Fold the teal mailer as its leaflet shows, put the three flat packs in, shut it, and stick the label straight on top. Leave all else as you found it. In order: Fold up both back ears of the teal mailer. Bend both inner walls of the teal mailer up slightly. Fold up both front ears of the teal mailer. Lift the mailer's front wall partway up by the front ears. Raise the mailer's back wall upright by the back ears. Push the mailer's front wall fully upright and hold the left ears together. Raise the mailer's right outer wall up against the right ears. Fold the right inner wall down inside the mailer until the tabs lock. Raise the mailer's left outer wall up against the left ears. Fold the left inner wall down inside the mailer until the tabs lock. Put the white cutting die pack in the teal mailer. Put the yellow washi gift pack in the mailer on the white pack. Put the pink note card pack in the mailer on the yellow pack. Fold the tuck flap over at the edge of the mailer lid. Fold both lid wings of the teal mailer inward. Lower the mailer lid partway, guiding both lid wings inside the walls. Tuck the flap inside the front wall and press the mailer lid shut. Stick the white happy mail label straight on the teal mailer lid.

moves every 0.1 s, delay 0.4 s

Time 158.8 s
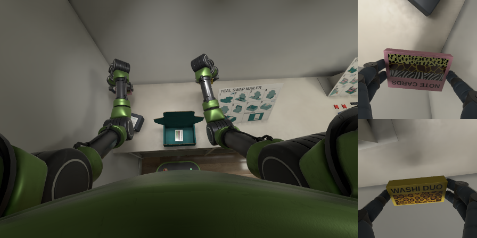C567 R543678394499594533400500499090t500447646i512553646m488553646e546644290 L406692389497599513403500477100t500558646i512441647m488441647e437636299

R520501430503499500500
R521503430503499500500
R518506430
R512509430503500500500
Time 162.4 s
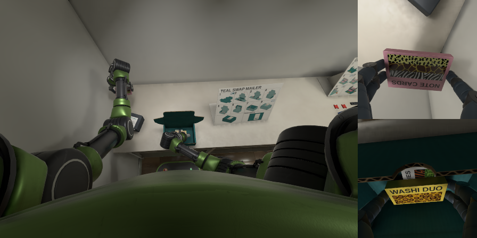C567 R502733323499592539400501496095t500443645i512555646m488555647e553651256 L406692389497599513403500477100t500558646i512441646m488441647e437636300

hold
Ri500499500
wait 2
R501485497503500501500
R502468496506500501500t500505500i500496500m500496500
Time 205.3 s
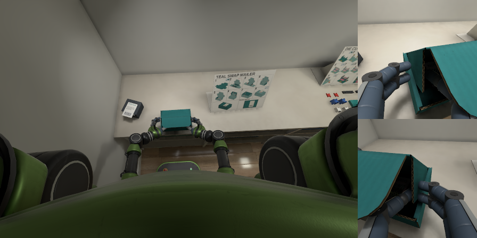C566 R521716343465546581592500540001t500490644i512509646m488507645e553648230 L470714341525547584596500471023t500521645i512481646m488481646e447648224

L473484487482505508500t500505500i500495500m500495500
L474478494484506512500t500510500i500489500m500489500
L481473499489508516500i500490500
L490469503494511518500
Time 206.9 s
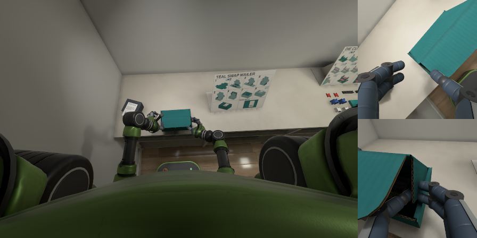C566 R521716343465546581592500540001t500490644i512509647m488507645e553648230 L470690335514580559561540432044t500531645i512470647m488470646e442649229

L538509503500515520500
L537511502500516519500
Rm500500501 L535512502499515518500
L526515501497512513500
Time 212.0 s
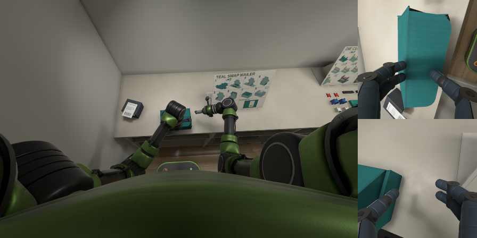C566 R538717368474589537593513534063t500459646i512539647m488539647e556650270 L496701337496588547506547412039t500530645i512473646m488473646e448651255

R433512498495503494500
R440513493497502494500
R454510493498501496500
R473506495
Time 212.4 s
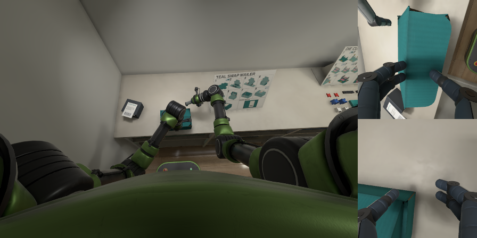C567 R519719377480595522596514524063t500459646i512539647m488539647e552646285 L496701337496588547506547412039t500530645i512473646m488473646e448651255

hold
hold
R499500499501500500500
hold
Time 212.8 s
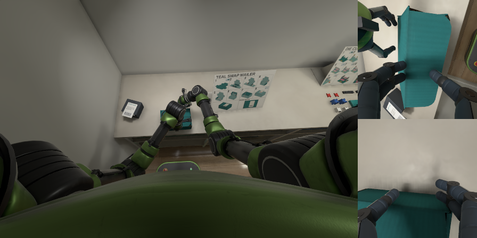C567 R503723376486597520597510522063t500459646i512539647m488539647e547645288 L496701337496588547506547412039t500530645i512473647m488473646e449651255

hold
R497502495
R494505491
R494505488
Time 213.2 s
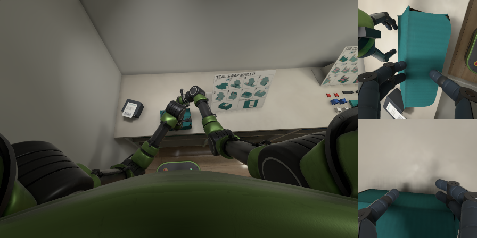C567 R502723376486597520597509522063t500459646i512539647m488539647e546645288 L496701337496588547506547412040t500530645i512473647m488473646e448651255

R496503488 L500501500501500500500t500499500i500502500m500501500
R499501491 L502505503505500500500t500496499i500504499m500504499
R500500494 L504511507510500501500t500495499i500505499
L504515508516500501500
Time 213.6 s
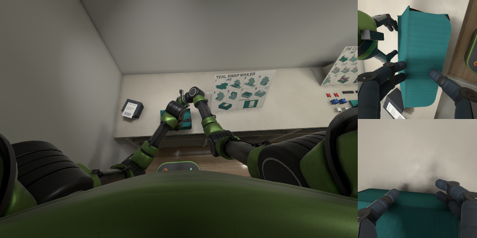C567 R501724374486597520597509522063t500459646i512539647m488539647e546645287 L496701337496588547506547412040t500530645i512473647m488473646e449651255

L504517506520500501500t500496500m500503500
L503517504523500501500t500496500i500503500m500503500
L503514502523500501500t500495500i500504500m500504500
L503510501517500501500t500497500m500503500
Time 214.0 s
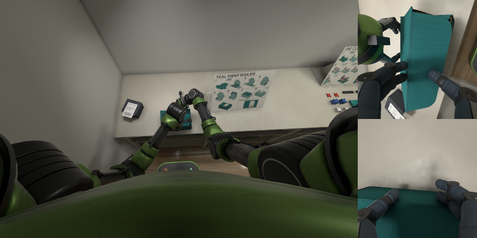C567 R501725372486597520597509522063t500459646i512539647m488540647e547646284 L497703339496584554506554416034t500527644i512476646m488476645e448651254

hold
Rt500499500
L501501501
hold
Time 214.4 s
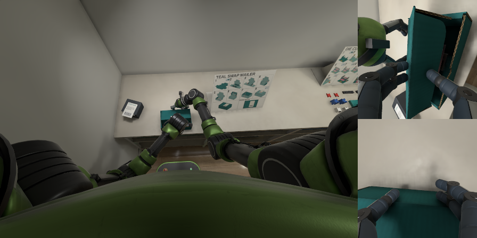C566 R501725372486597520597509522063t500460646i512539647m488540647e547646285 L497707341494571570505571429029t500524644i512478646m488478646e444651249

Rt500498500
L499503498502500500500i500501500m500501500
L498508494505499500500t500501500i500500501m500500501
Rt500498500 L497513490506499500500t500501502i500498501m500498501
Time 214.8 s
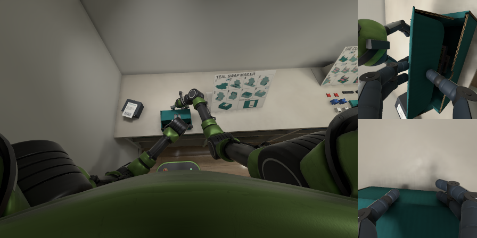C566 R501725372486597520597509522063t500460646i512539647m488540647e547646285 L498708341494567574505574433028t500524644i512478646m488478646e443651247

Rt500498499 L498517488506499500500
Rm500500499 L498516488502499500500t500504502i500496500m500496500
L499511490497499500500t500505501
L499505492493500500500t500507500i500494499m500494500
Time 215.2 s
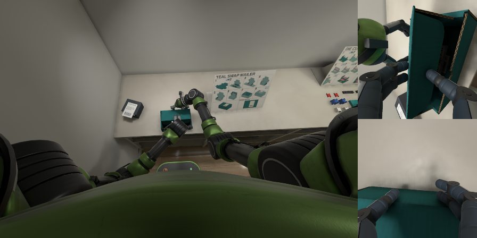C566 R501725372486597520597509522064t500459646i512539647m488540647e546646285 L497710339494564576505577436030t500524644i512477647m488477647e441651245

Rt500499500 L500502494491500499500t500507500
L500501494490500499500t500508500i500494499m500494500
Rm500500501 L500500494490500499500i500495499m500495499
Rt500500501 L500501493490500499500i500496499m500495499
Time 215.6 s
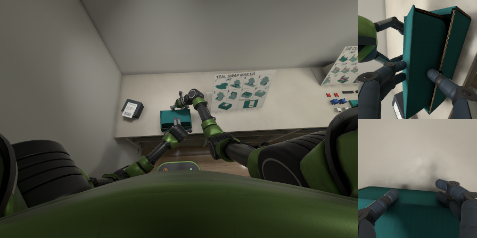C566 R501725372486597520597509522064t500458645i512539647m488539646e547646284 L497714336493565576506576435039t500528646i512472647m488472647e440651245

L500503493491500499500t500500499i500499500
L499507493492500499500i500502501
Rt500501500 L498513492494500500500m500501500
L497517493495500500500t500499500i500505500m500503500
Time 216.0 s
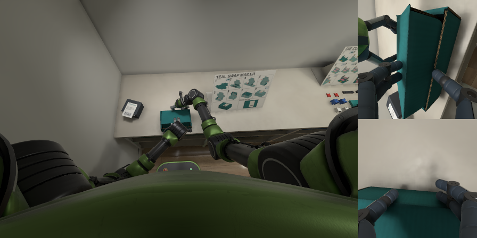C567 R501725371486597520597509522065t500458645i512539647m488540646e547646284 L497714334494573568506569427053t500536646i512465646m488465646e441651246

L497519494496500500500i500505500
L498518495496500500500i500506500m500504500
L499517496496500500500
L499515497i500505500m500504500
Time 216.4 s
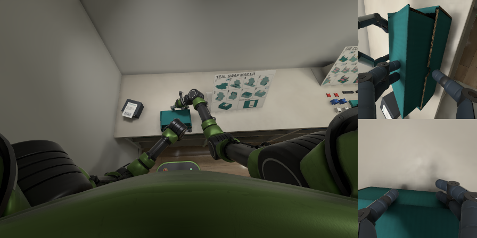C566 R501725372486597520597509522064t500458646i512539647m488540647e547646284 L497717332495578563506563423054t500535645i512464647m488463646e442651247

L499513498
R500494503t500508500i500492500m500492500 L498503498m500501500
R501485510500500501500t500512500i500489500m500488500 L494489498
R507473515501502502500t500501500i500499500m500499500 L490475498i500504499
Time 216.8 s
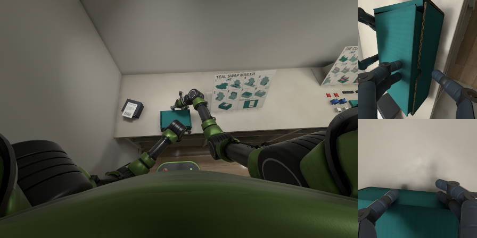C566 R501725372486597520597509522064t500459645i512539647m488540647e547646284 L496723331495580560506560420051t500534645i512466647m488466646e443651247

R518462516502505505500t500508499i500493499m500494499 L487463498i500500499
R525457513503507506500t500504500i500496500m500496500 L487459498i500498500
R528459509504507506500t500509499i500493499m500492499 L488459498
R522468505503505505500t500517495i500486497m500485497 L490468498i500498500
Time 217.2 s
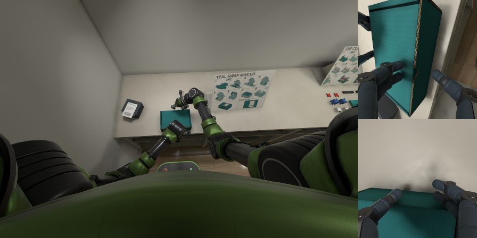C567 R501721374485597520597510521049t500467646i512532647m488532647e547646285 L495722331495581559506559420048t500534645i512470647m488467646e442651246

R514481503t500504499i500496499m500497499 L494480499
Rt500496502i500502501m500503501 Li500499500
R501498500500501500500t500491503 L498497499
R500499500
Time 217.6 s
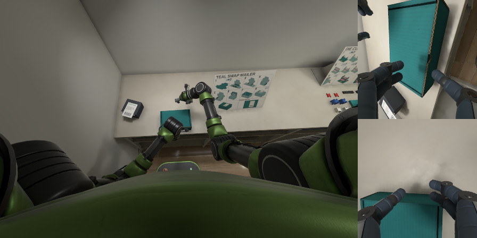C566 R509708378481595525598516515033t500475644i512526646m488525646e550647282 L491709330495581559507559420049t500534645i512468647m488467646e440651243

Ri500502500
L500499499
Lt500506502i500494502m500494502
Lt500519503i500482503m500481503
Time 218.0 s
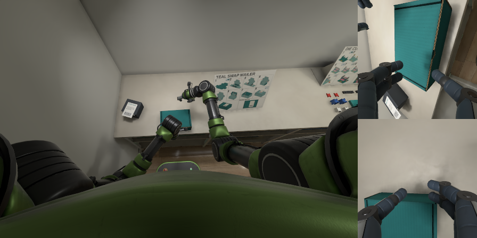C567 R511706379480595526598517514038t500472645i512526647m488527647e551647282 L490707330495581559507559420050t500534645i512467646m488467646e440651243

Lt500530502i500468502m500470502
Lt500534498i500467498m500470499
Lt500524497i500479498m500479498
Lt500513497i500487497m500486497
Lt500505499
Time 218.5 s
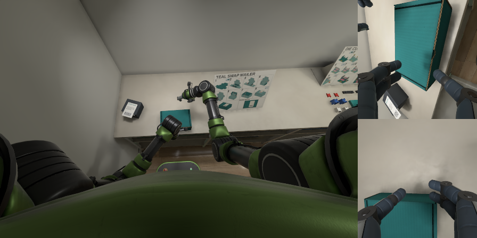C566 R511706379480595526598517513040t500471646i512528646m488528647e551647281 L490707330495581559507559420072t500545648i512457649m488456649e440651243

hold
R500499498501499500500t500504500i500496500m500496500 L498499500500500499500t500496500i500503500m500503500
R502499496506495497500t500512500i500488500m500488500 L489495507502501497500t500488500i500512500m500512500
R504500494511491495500t500512500m500488500 L477490516503503494500
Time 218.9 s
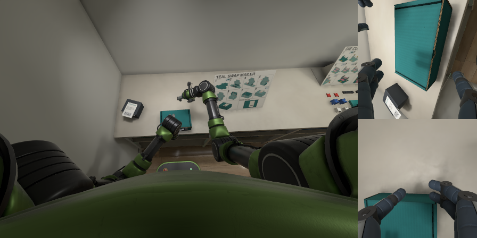C567 R511706379480595526598517513040t500471646i512528646m488528647e551647281 L490707330495581559507559420126t500574646i512428647m488429647e440651243

R506500491515488492500t500503499i500498499m500497499 L463485526506504491500t500489499i500510499m500510499
R506500491517486492500t500511496i500491497m500491497 L453482531507506490500t500489499i500510499m500510499
R507500490518485491500t500503499i500498499m500497499 L446481532510506490500t500488500i500511500m500511500
R507500491518485491500t500512496i500491498m500490497 L441483530512506491500t500488500i500512500m500512500
